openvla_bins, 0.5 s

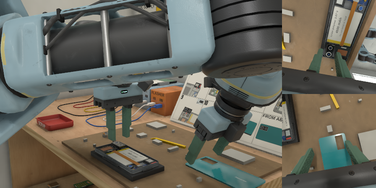R 141 129 733, -28 79 55, 80 -12 58, 77. L -53 96 811, 0 98 20, -80 12 -59, 30. Base. Camera 1122, 0 -98 -21

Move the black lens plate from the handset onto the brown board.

44 116 131 153 125 145 146 128 128 128 128 128 128 69 128 128 128
